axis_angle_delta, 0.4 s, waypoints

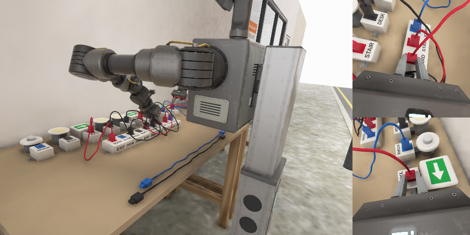R 605 -428 65, -1 72 -69, 100 1 0, 23. L 459 -78 64, 0 -69 -73, -100 0 0, 23. Base. Camera -215 756 400, 53 -80 -28, -82 -57 7

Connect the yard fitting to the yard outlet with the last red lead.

right position: 0.1 0.1 0.2; rotation: 0.60 0.72 0.36 0.2; gripper: 3.4
left position: 0.0 0.0 0.2; rotation: 0.97 0.16 -0.16 0.1; gripper: 3.4
base: 0.0 0.0 0.0
